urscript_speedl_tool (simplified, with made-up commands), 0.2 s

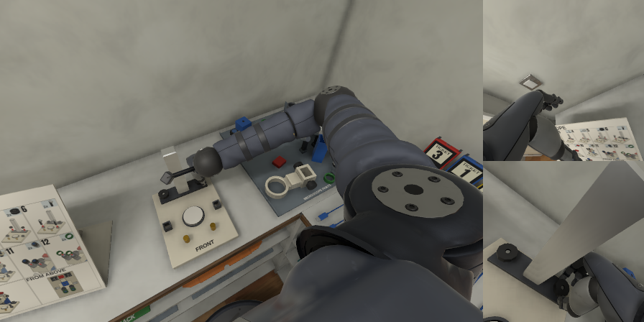R -142 599 415, -2 100 -1, -46 0 89, 13, tips 5 27 124, 17 66 126, 7 45 69, -10 42 62, -22 41 56. L -475 201 176, 0 100 0, 65 0 -76, 96, tips 15 12 123, 21 -106 124, 4 -106 125, -13 -107 122, -28 -104 102. Base. Head -40 50. Camera 644, 0 77 64, 100 0 0

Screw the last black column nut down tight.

right: speedl(in_tool([0.000, 0.000, 0.000, 0.00, 0.00, 0.00]), a=5)
right: rq_move(204)
right: set_thumb([-0.001, -0.079, 0.014])
right: set_index([-0.008, 0.072, 0.014])
right: set_middle([0.000, 0.000, 0.000])
right: set_ring([0.000, 0.000, 0.000])
right: set_little([0.000, 0.000, 0.000])
left: speedl(in_tool([0.000, 0.000, 0.000, 0.00, 0.00, 0.00]), a=5)
left: rq_move(0)
left: set_thumb([0.000, 0.000, 0.000])
left: set_index([0.000, 0.000, 0.000])
left: set_middle([0.000, 0.000, 0.000])
left: set_ring([0.000, 0.000, 0.000])
left: set_little([0.000, 0.000, 0.000])
set_base([0.000, 0.000, 0.00])
set_head([0.00, 0.00])
